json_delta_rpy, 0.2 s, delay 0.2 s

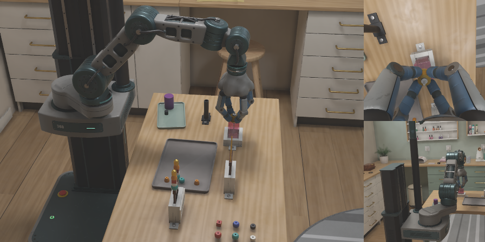R 211 591 898, 0 0 -100, 85 53 0, 20, tips 0 -20 157, 19 0 157, 0 19 158, -20 0 157. Base. Camera 1625 595 1791, -83 -10 -54, -11 99 -2

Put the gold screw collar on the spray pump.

{"arm": {"rotation": {"roll": 0.0, "pitch": -0.2, "yaw": -22.1}, "grip": 0.03}}
